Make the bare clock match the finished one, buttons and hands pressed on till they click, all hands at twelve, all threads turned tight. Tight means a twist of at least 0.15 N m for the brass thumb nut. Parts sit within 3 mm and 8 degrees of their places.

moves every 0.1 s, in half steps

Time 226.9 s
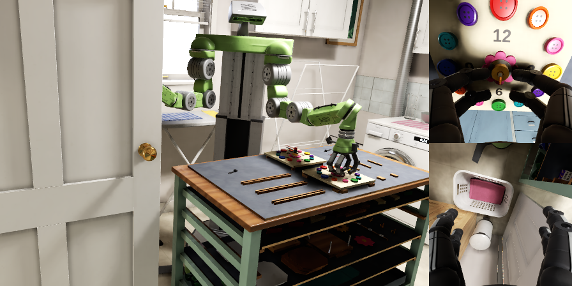C516 R426610647500600500572500431126t518426647i518574647m482574647r482426647e466576707 L634620586504600495578500562029t518523630i518478631m482479630r482521630e602573659

L511498517500378500500
L506498519500378500500
L503498520500378500500e497482501
L499498521500380500500e498492499
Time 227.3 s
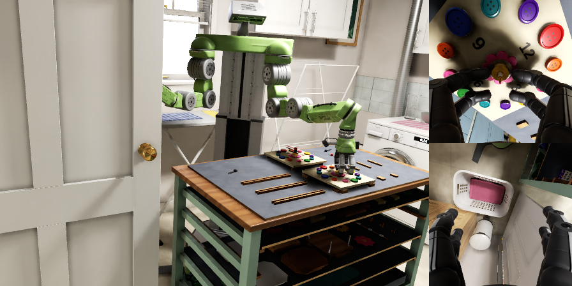C516 R426610647500600500572500431126t518426647i518574647m482574647r482426647e466576707 L636620589507600500502500600029t518523630i518478631m482479630r482521630e602568660

L495498520500380500500e498498499
L492498518500378500500e499500497
L490498518500378500500e499500497
L486498514500380500500e499496497
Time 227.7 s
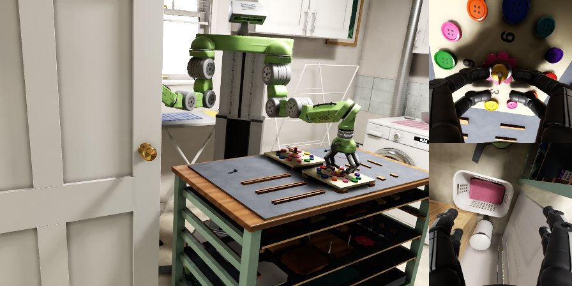C516 R426611647500600500572500431126t518426647i518574647m482574647r482426647e466576707 L634620593505600505425500566029t518523630i518478631m482479630r482521630e602568660

L483498511500378500500e499496497
L483498507500378500500e499496497
Re499502497 L482500504500386500500e499496497
L489498502500426500500e501498498
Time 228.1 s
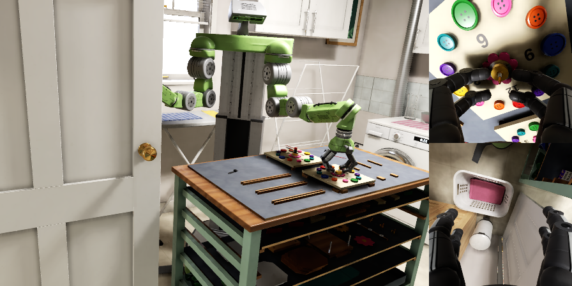C516 R426611647500600500572500431126t518426647i518574647m482574647r482426647e466576707 L631620594500600507400500491029t518523630i518478631m482479630r482521630e602567660

hold
hold
L499498502500500500500
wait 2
Lt501497500i500503500m500502500r500498500
Lt501491500i500508500m500508500r500492500
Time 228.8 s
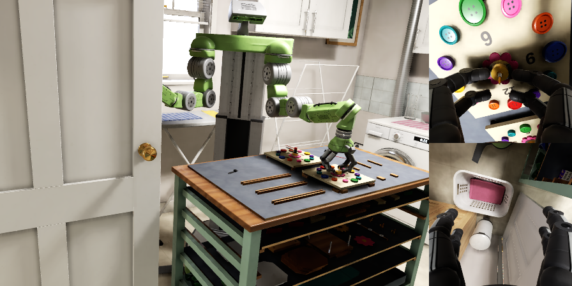C516 R426610647500600500572500431126t518426647i518574647m482574647r482426647e466576707 L631620594499600507401500485028t518522630i518478631m482479630r482521630e602567660

L499500504t500499500i500502499m500501500r500499500
Lt500496498i500507496m500507497r500493497
Lt500494496i500514492m500512493r500488493
Lt500489494i500519489m500517490r500483490
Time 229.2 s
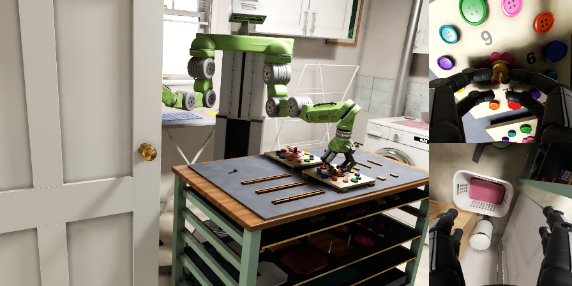C516 R426610647500600500572500431126t518426647i518574647m482574647r482426647e466576707 L631620594499600507401500485019t518517629i518482629m482486628r482514628e602568660

hold
L499498502500508500500t500487494i500521489m500510496r500490496
L506498502500548500500
L513498500500594500500
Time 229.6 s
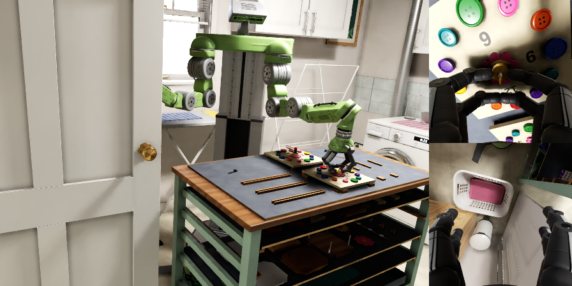C516 R426610648500600500572500431126t518426647i518574647m482574647r482426647e466576707 L631620594500600507400500498018t518516630i518482630m482493625r482507625e602568660

L516498497500618500500t500487493i500522488r500491495
Re499498497 L515500495500622500500e503538492
L512500489500624500500
L510500489500624500500
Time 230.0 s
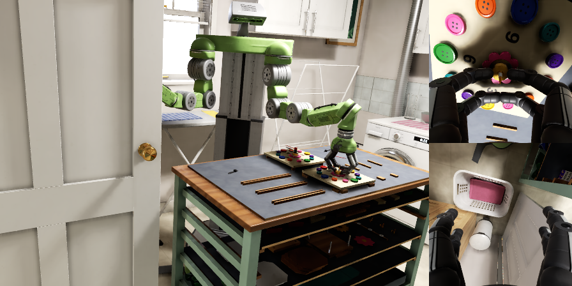C516 R426611648500600500572500431126t518426647i518574647m482574647r482426647e466576707 L635620592505600505433500574017t519516630i518483631m482494626r482506626e602575659

L507500486500624500500
L503500484498624499500
L499500485498622499500
L495500483500622500500
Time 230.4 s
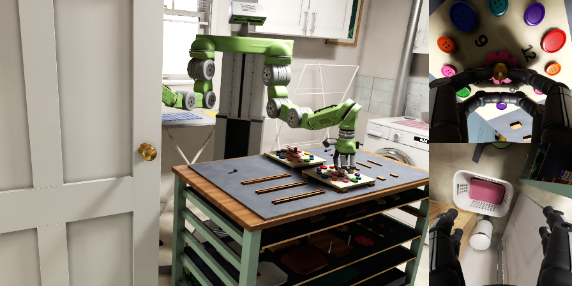C516 R426610647500600500572500431126t518426647i518574647m482574647r482426647e466576707 L636620589506600499514500599017t518516630i518483631m482494626r482506626e603580658

L490500486501624498500
L488500487501620498500
L488500492500598500500
L491500495500574500500
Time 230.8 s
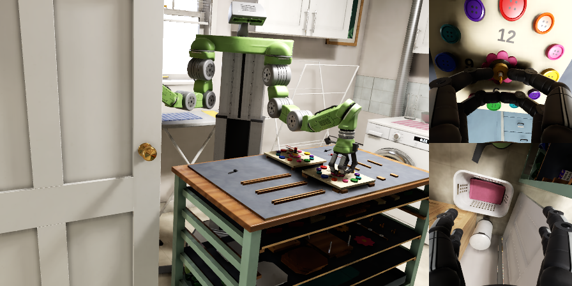C516 R426610647500600500572500431126t518426647i518574647m482574647r482426647e466576707 L634620586505600495578499563017t519516630i518483631m482494626r482506626e603583656

L491500497498562499500
L490500499498560499500
L490500499500560500500
L489500500500560500500
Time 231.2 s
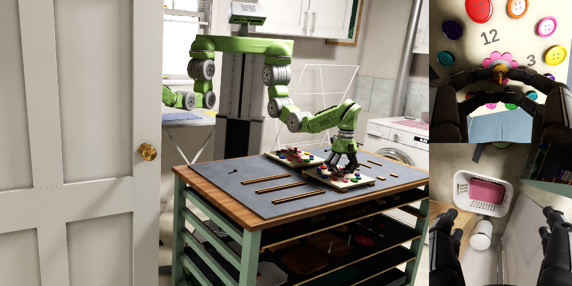C516 R426610648500600500572500431126t518426647i518574647m482574647r482426647e466576707 L632620585502600493599500517017t519516630i518483631m482494626r482506626e603584656

L491500501500560500500
L490500503500562500500
L490500503500562500500e500496500
L490500503500558500500e499494502
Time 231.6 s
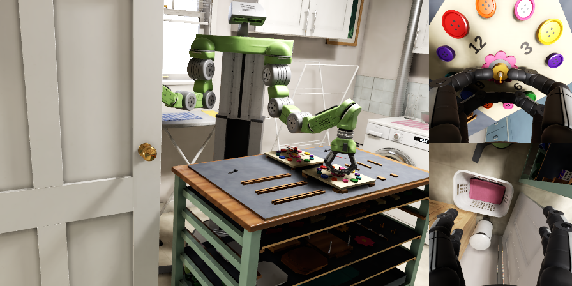C516 R426610647500600500572500431126t518426647i518574647m482574647r482426647e466576707 L631620585499600493597500474018t519516631i518482631m482494626r482506626e604585656

L492500504500544500500e500494500
L494502504500532500500
L496502505500524500500i500523485
L496502505500522500500
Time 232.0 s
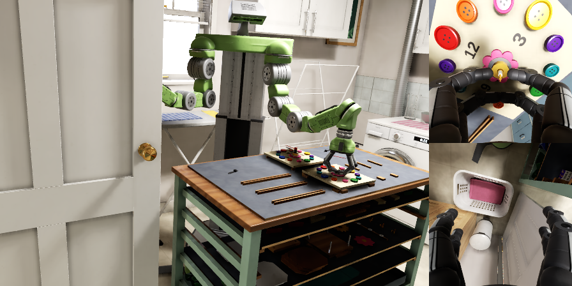C516 R426611647500600500572500431126t518426647i518574647m482574647r482426647e466576708 L629620585497600494587499451018t519516631i518482632m482494626r482506626e603584656

L498502506499520502500
L498502506499520502500
hold
hold
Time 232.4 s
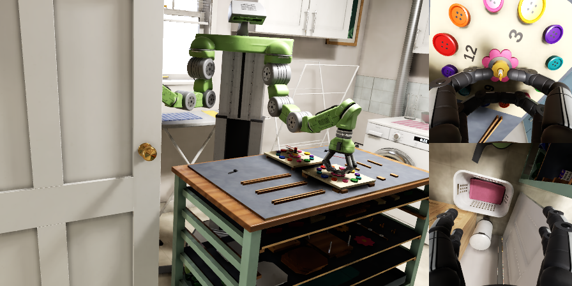C516 R426611648500600500572500431126t518426647i518574647m482574647r482426647e466576708 L628620585496600494580500441018t519516631i518482631m482494626r482506626e603584656

hold
L499502508500528500500
L496502511500550500500
L499500510501540498500
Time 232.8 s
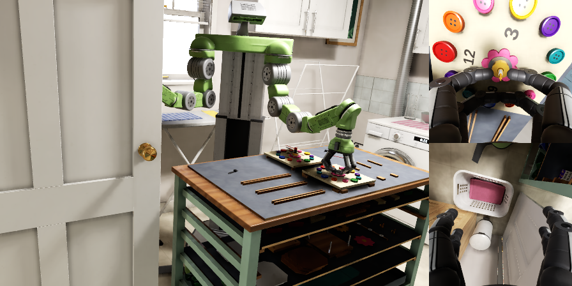C516 R426611647500600500572500431126t518426647i518574647m482574647r482426647e466576708 L628620585495600495569500427017t519516631i518483631m482494626r482506626e603584656

Le497474503
Le499474504
Le499474504
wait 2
L500502506502528501500
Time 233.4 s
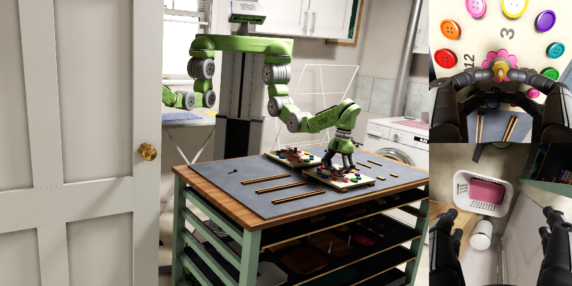C516 R426611647500600500572500431126t518426647i518574647m482574647r482426647e466576708 L628620586495600495564499423017t519516631i518483631m482494626r482506626e603584656

L499502510502550501500
L499502508500540500500
L502502505
hold
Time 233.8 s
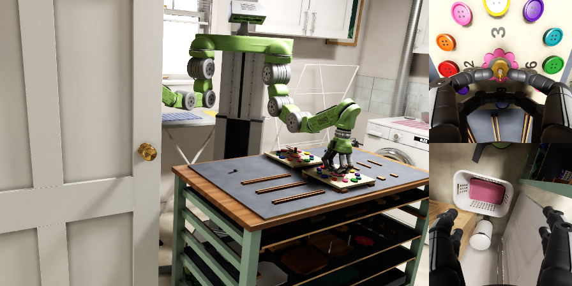C516 R426611648500600500572500431126t518426647i518574647m482574647r482426647e466576708 L627620587494600497544500410018t519516631i518482631m482494626r482506626e603585656

hold
L503500503t500493497i500512494m500505498r500495498
L503498503t500501500i500501500m500501500r500499500
Li500499500m500499500r500501500
Lt500502500i500498500m500498500r500502500
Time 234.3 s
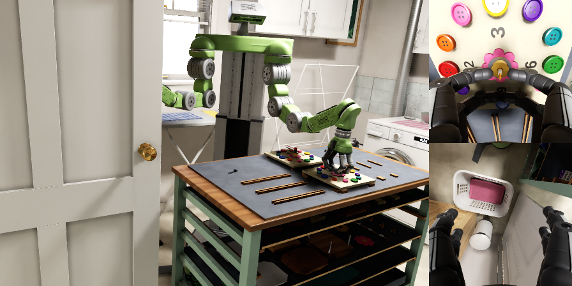C516 R426611647500600500572500431126t518426647i518574647m482574647r482426647e466576708 L627620587494600497544500410019t519517631i518482631m482493626r482507626e603584656

Lt500503500i500497500m500497500r500503500
Lt500504500i500497500m500497500r500503500
Lt500506500i500493500m500490502r500510502
Lt500504500i500495499m500489503r500511503
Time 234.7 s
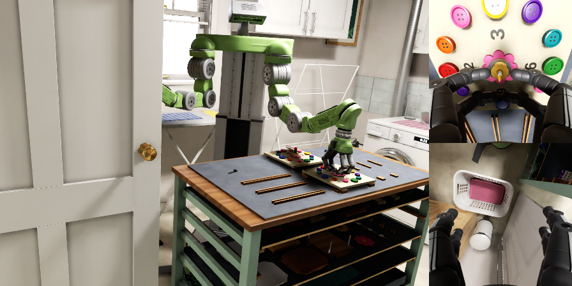C516 R426610647500600500572500431126t518426647i518574647m482574647r482426647e466576708 L627620587494600497544500410029t519522631i518477631m482487627r482513627e603584656

Lt500501500i500498499m500490503r500510503
Li500502499
L499486502m500496502r500503502
L499462502r500502501e501464498
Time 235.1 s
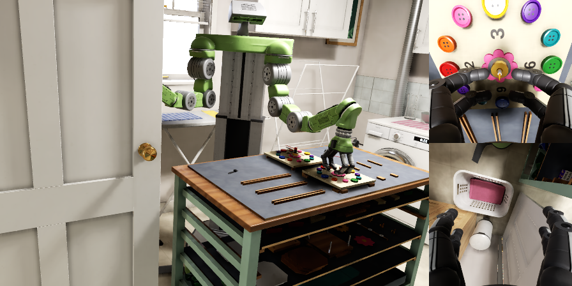C516 R426610647500600500572500431126t518426647i518574647m482574647r482426647e466576708 L627618587494600497544500410029t519522631i518477630m482479630r482521630e603584656

L499444504
L499440504
L499456504
hold
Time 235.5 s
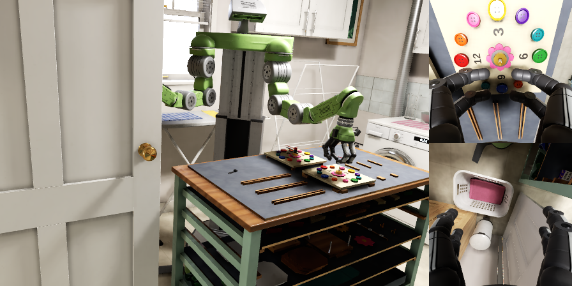C516 R426611648500600500572500431126t518426647i518574647m482574647r482426647e466575708 L627608587494600497544500410029t519522631i518477630m482478631r482522630e603574655

L499492502
hold
hold
B501497500
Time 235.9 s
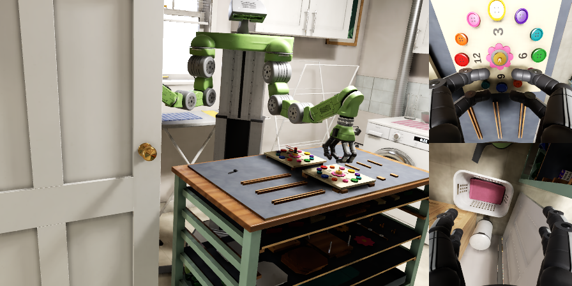C516 R426610647500600500572500431126t518426647i518574647m482574647r482426647e466575708 L627608587494600497544500410029t519522631i518477630m482478631r482522630e604573655

B505487500
B511472500
B516458501
B519449501
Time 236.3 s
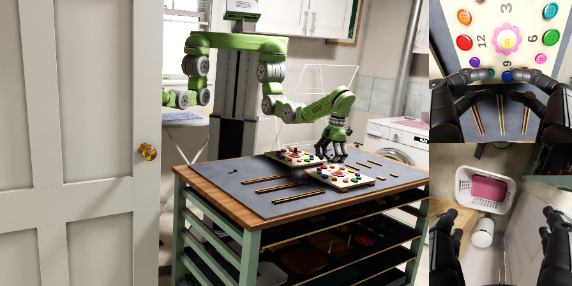C516 R414610646499600500572500431126t518426647i518574647m482574647r482426647e455576706 L615608585494600497544500410029t519522631i518477630m482478631r482522630e593573654

B520447500
B519452500
L509500505 B514463501
B508479501
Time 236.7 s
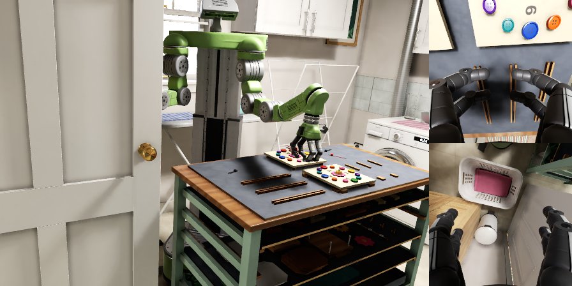C516 R391612643501600500572499431126t518426647i518574647m482574647r482426647e435575704 L593607583495600497544499410029t519522631i518477630m482478631r482522630e572574652

hold
hold
hold
hold
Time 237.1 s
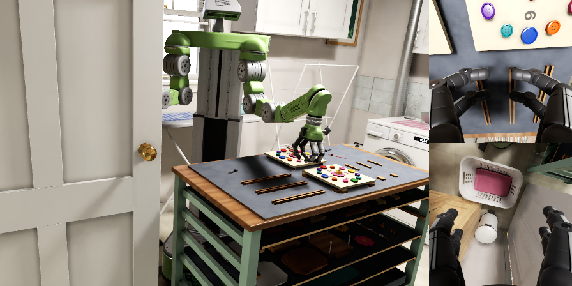C516 R395610643499600500573500431126t518426647i518574647m482574647r482426647e433575704 L596608584494600497544500410029t519522631i518477630m482478631r482522630e571574652

hold
hold
hold
hold
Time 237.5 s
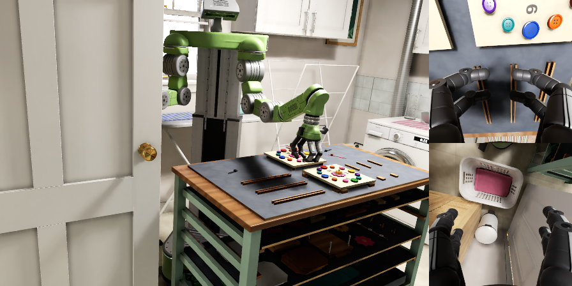C516 R392611643500600500572500431126t518426647i518574647m482574647r482426647e433575704 L594608583494600497544500410029t519522631i518477630m482478631r482522630e570574651

hold
hold
L464506511500496500500t500497500i500502500m500502500r500498500
L424512518501492498500t500496500i500505500m500504500r500496500
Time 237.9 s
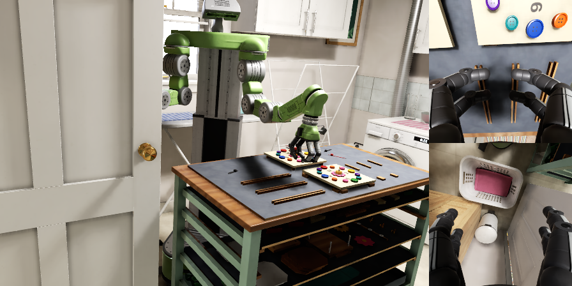C516 R393610643500600500573500431126t518426647i518574647m482574647r482426647e433575704 L590609584494600497546500411026t519521631i518478630m482479631r482521630e569574652

L394518524501488496500t500499499i500502499m500502499r500498499
L383518527501484496500t500495498i500508497m500508497r500492497
L380520528503480499500t500501500i500501500m500501500r500499500
L380522528504478499500t500496498i500508497m500508497r500492497
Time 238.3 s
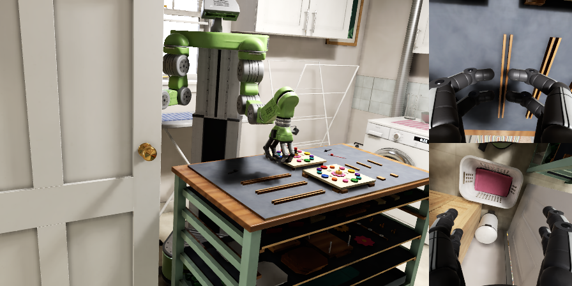C516 R393611643500600500572500431126t518426647i518574647m482574647r482426647e433575704 L566613589497600497556499417018t519518630i518483629m482484629r482516629e557579661

L381524526504478499500t500501501i500499502m500499502r500502502
L381524526503480497500t500497499i500504499m500505499r500496499
L381524526503482499500t500501502i500497502m500496502r500504502
L384524527503484499500m500497501
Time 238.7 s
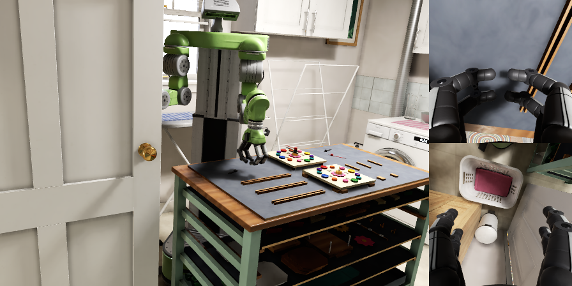C516 R393611643500600500573500431126t518426647i518574647m482574647r482426647e433575703 L541618594500600499567499426016t519517630i518485629m482485630r482515629e546581667

L402524525502486501500
L425524520502490501500
L460514511
hold
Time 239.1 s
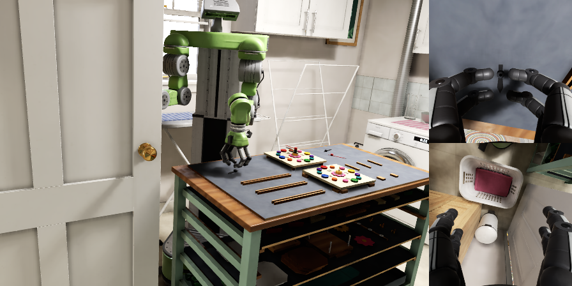C516 R393611643500600500573500431126t518426647i518574647m482574647r482426647e433575703 L528622598501600500572500430018t519517631i518483630m482483630r482517630e541582670

hold
L502498501
L502500501
L501510503
